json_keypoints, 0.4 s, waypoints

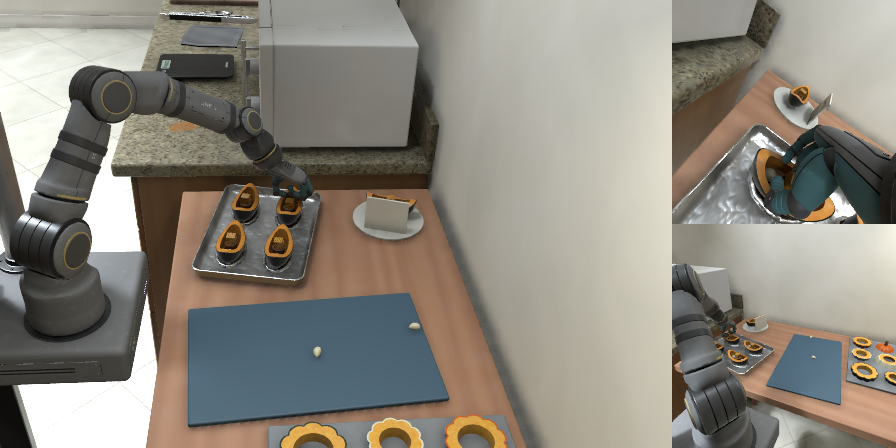R 476 316 898, -2 16 -99, 96 -27 -6, 11, tips 14 22 90, 15 54 91, 5 36 59. Base. Camera 412 -975 1746, 10 81 -58, 99 -9 5
{"arm": {"points": [477.7, 297.2, 1016.5, 460.8, 320.3, 898.9, 490.4, 312.1, 897.1], "thumb": [13.8, 21.9, 90.5], "index": [14.6, 54.2, 91.4], "middle": [5.0, 36.4, 58.7]}, "base": [0.0, 0.0, 0.000]}

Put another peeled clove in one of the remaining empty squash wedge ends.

{"arm": {"points": [485.2, 274.4, 1042.8, 470.8, 301.2, 925.5, 502.1, 289.1, 923.7], "thumb": [14.0, 20.0, 90.6], "index": [14.3, 58.4, 91.6], "middle": [5.0, 36.8, 62.6]}, "base": [-0.1, -0.1, 0.000]}
